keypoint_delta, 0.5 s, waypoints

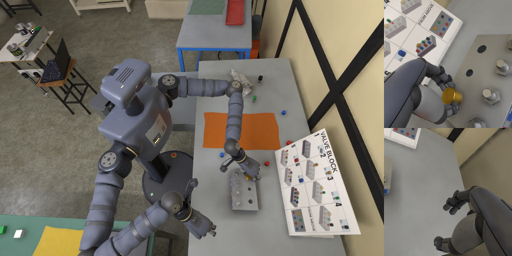R -39 877 80, 0 100 -1, 82 -1 -57, 50, tips 15 14 124, 24 79 125, 7 79 125, -10 40 66, -22 39 60. L 194 1000 306, 10 99 -3, -79 10 61, 23, tips 15 -27 124, 24 -63 125, 7 -66 124, -10 -43 56, -22 -41 51. Base. Camera 1919, -8 85 52, 100 10 0

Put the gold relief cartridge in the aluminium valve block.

R504501499502500497495501502t500501500i500500500m500500500r500500501l500500500 L504523502510499493486503512t505458480i497519493m499521491r500500500l501501501 B500500500
